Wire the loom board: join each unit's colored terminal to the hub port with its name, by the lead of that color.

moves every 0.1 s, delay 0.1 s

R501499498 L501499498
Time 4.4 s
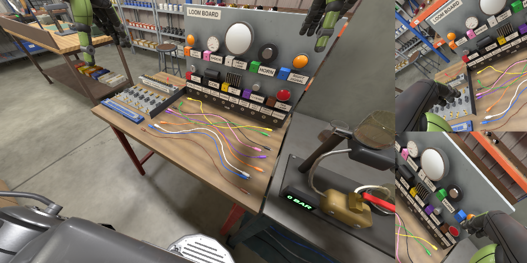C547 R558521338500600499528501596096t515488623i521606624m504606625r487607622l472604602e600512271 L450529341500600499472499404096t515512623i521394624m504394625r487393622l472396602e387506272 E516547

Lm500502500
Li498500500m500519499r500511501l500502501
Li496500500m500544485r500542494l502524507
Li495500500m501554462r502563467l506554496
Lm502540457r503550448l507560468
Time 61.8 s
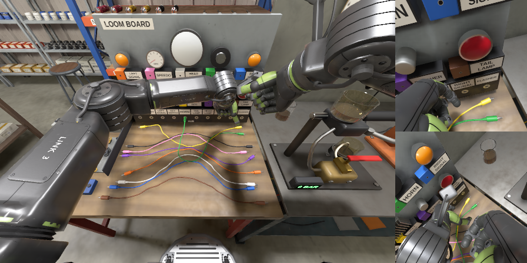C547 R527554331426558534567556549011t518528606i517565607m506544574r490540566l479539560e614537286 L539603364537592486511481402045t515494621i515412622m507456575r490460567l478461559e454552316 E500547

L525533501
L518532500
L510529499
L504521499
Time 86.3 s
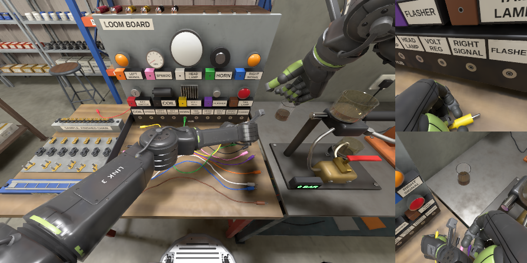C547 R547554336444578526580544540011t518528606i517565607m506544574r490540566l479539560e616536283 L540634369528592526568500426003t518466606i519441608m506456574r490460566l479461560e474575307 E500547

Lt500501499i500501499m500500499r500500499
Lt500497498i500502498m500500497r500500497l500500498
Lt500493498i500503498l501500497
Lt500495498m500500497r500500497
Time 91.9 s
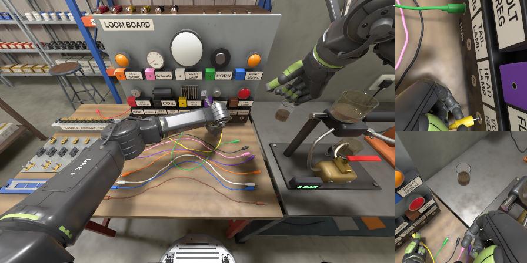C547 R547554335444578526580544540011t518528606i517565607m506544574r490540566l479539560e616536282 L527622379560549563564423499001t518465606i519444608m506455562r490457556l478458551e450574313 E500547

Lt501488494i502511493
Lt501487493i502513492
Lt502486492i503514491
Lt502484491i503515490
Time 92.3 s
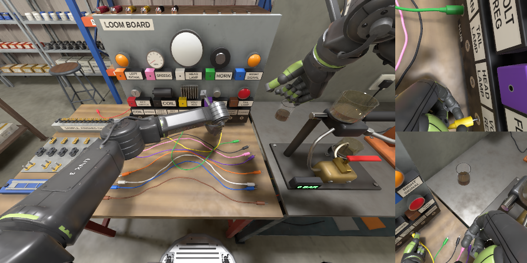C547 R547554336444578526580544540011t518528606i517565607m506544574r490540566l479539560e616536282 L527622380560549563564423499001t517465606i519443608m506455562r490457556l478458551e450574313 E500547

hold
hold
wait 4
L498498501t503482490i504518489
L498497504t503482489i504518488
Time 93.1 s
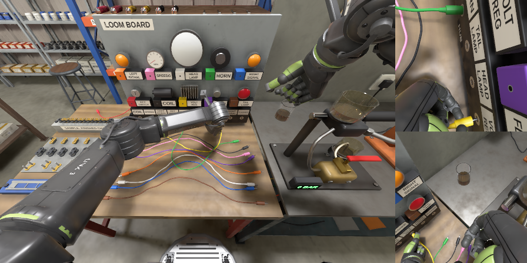C547 R547554335444578526580544540011t518528606i517565607m506544574r490540566l479539560e616536282 L527622380560549563564423499001t517465606i518443608m506455562r490457556l478458551e450574313 E500547

L498497507
L498498508t503482489i504519487
L498498509
L498498510
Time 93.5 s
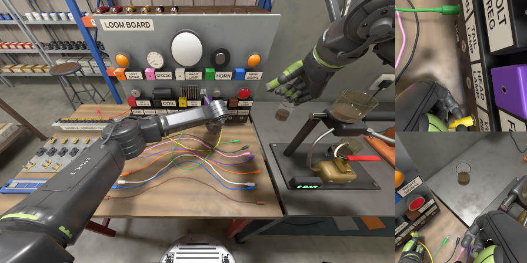C547 R547554336444578526580544540011t518528606i517565607m506544574r490540566l479539560e616536283 L527622382560549563564423499000t517464606i518443609m506455562r490457556l478458551e451574314 E500547

L498498510
L498498509
L498498510
hold
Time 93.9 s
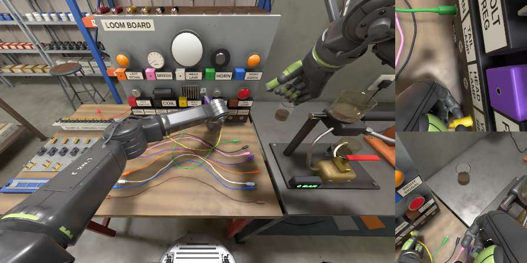C547 R547554336444578527580544540011t518528606i517565607m506544574r490540566l479539560e616536284 L527622384560549563564423499000t516464605i518443609m506455562r490457556l478458551e452574314 E500547

L498498511
hold
L498498511
hold
hold
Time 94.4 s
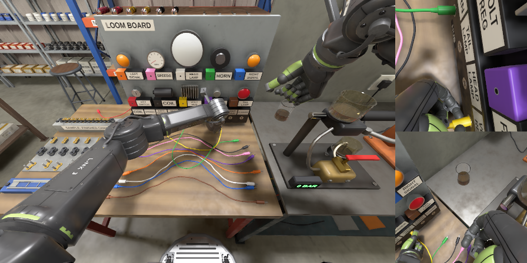C547 R547554336444578527580544540011t518528606i517565607m506544574r490540566l479539560e616536284 L527622384560549563564423499000t515464605i518443609m506455562r490457556l478458551e453574315 E500547

L498498505t505484492i504517489m500500501r500500501
L497498501t504493497i502508494m500501505r500501504l500500502
L498499500t503503501i500497498m500502510r500502508l501503505
Lt502507501i499492499m500500508r500501506l501504506
Lt502508502i499492500l501502506
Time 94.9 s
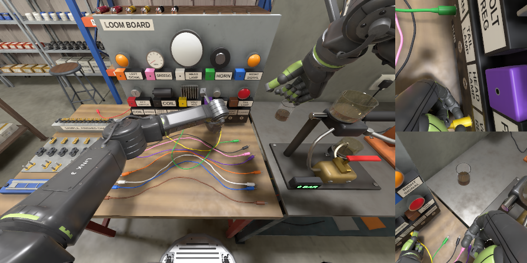C547 R547555336444578526580544540011t518528606i517565607m506544574r490540566l479539560e616536283 L527622383560549563564423499002t517466605i519441607m507457570r490459561l479460555e451573313 E500547

Lm500500502r500500503
Lt500502500i500499500m500500502r499500504
Lt500500499m500501502r499500504
Lr500501504
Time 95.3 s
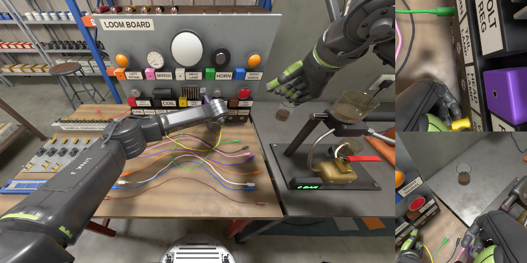C547 R547554335444578526580544540011t518528606i517565607m506544574r490540566l479539560e616536282 L527622383560549563564423499012t518472607i518435608m507456573r490459565l479461559e451573313 E500547

Lt500499500r500501503
L499498495t498510501i498488500
L497496488t497516509i497478513m499500501
L494491481t497520514i498480514
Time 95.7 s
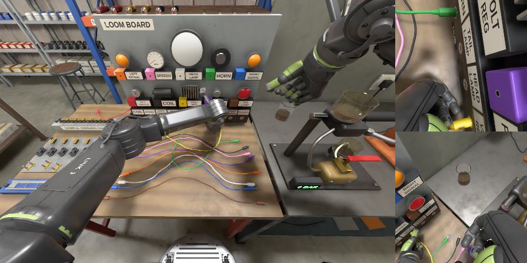C547 R547554335444578526580544540011t518528606i517565607m506544574r490540566l479539560e616536282 L526621380560549563564423499031t516483612i515418617m506457575r490460568l479461559e450573313 E500547

L491484474r500500499
L490478471499498500500t498506506
L488474472498496501500m501500499r500500498
L488474476496492501500t499500500
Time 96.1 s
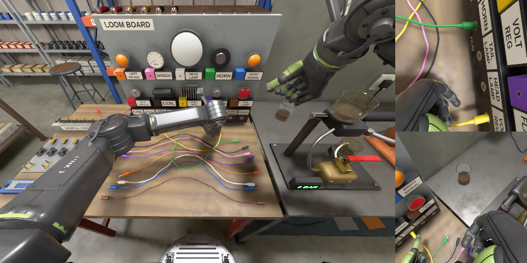C547 R547554335444578526580544540011t518528606i517565607m506544574r490540566l479539560e616536282 L522613370558550564564423502044t514493621i515412622m506457575r490460567l479461559e442571314 E500547

L488476481493487502500t501501500r500499499
L488479484491485503500
L487480486491484503500
L483481487491483502500
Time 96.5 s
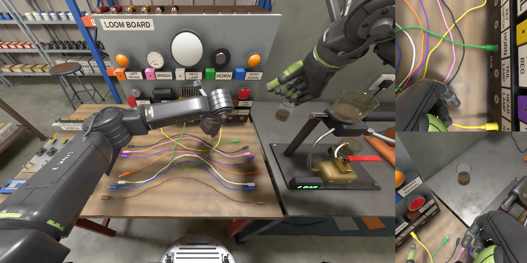C547 R547554336444578526580544540011t518528606i517565607m506544574r490540566l479539560e616536282 L516605363542559569564427524044t515494621i515412622m507457574r490460567l479461559e444566315 E500547

L481481487491484502500e502478503
L478482488491484503500e498468503
L475484490491484503500e495469502
L473486491491484502500e493472500
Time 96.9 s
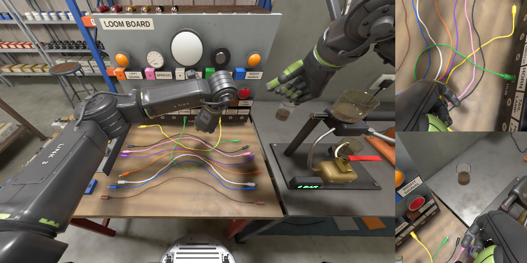C547 R547554335444578526580544540011t518528606i517565607m506544574r490540566l479539560e616536282 L507597358523569568558434548045t515494621i515412622m507457574r490460567l479461559e443554316 E500547

L470488491491484502500e489473499
L467489491491484503500e488474498
L464492492491484503500e486477497
L463493493491484502500e482477495
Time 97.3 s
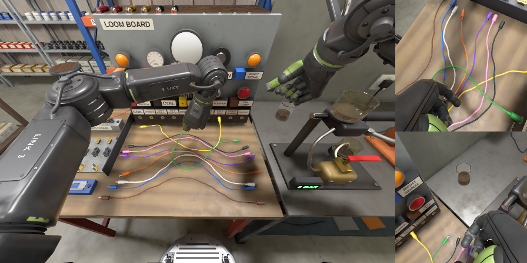C547 R547554335444578526580544540011t518528606i517565607m506544574r490540566l479539560e616536282 L492594355504579562546444569045t515494621i515412622m507457574r490460567l479461559e436543315 E500547

L460496494491484502500e483479495
L459498494491484503500e482480493
L457501495491484503500e484481493
L457503495491484502500e481491494
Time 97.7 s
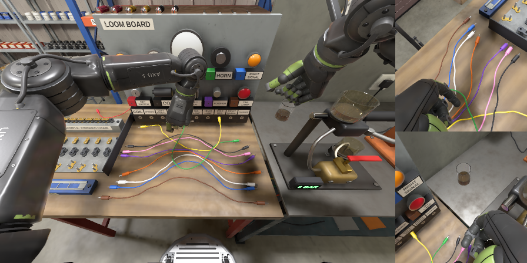C547 R547554335444578526580544540011t518528606i517565607m506544574r490540566l479539560e616536282 L472594352485587548527457586045t515494621i515412622m507457574r490460567l479461559e428534312 E500547

L456505495491484502500e480499495
L455508496491484503500e482500495
L456510497491484503500e485502496
L458511496491484503500
